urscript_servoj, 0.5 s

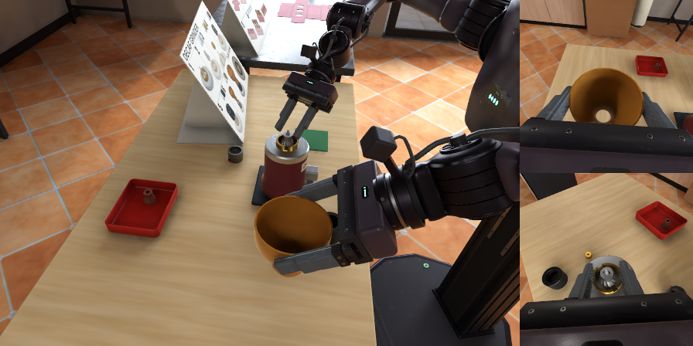R joints 102 73 -105 126 -33 -7 -84, 523 -132 181, 57 55 -61, 69 -72 0, 37. L joints 121 70 -109 117 -46 -14 -62, 604 228 284, 79 -24 -56, -29 -96 0, 94. Torso joints 663. Base. Camera 693 513 641, -12 -74 -67, -99 15 2
servoj([1.7774, 1.2748, -1.8359, 2.2008, -0.5686, -0.1183, -1.4728]) # right
rq_move(168) # right
servoj([2.1134, 1.2296, -1.8956, 2.0498, -0.7963, -0.2442, -1.0902]) # left
rq_move(36) # left
set_torso([0.663])
set_base([0.000, 0.000, 0.0000])

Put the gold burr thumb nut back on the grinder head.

servoj([1.9374, 0.8136, -1.8407, 1.9473, -0.9062, 0.0026, -1.4312]) # right
servoj([2.1158, 1.2286, -1.8939, 2.0475, -0.7994, -0.2410, -1.0891]) # left
rq_move(50) # left
set_torso([0.662])
